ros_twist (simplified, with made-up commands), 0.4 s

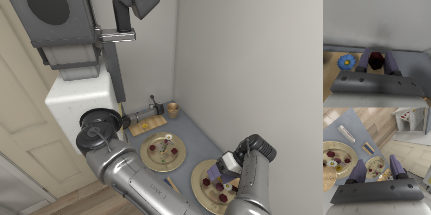R 413 -332 409, -58 2 -82, -81 11 58, 60. L 322 514 72, -15 87 -47, 99 17 0, 37. Base. Camera 151 -542 975, 17 73 -66, 97 -23 0

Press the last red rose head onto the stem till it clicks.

right_twist: {linear: {x: 0.000, y: 0.000, z: 0.000}, angular: {x: 0.00, y: 0.00, z: 0.00}}
right_gripper: {position: 0.060}
left_twist: {linear: {x: 0.001, y: -0.143, z: 0.064}, angular: {x: 0.00, y: -0.06, z: -0.33}}
left_gripper: {position: 0.037}
cmd_vel: {linear: {x: 0.000, y: 0.000}, angular: {z: 0.000}}
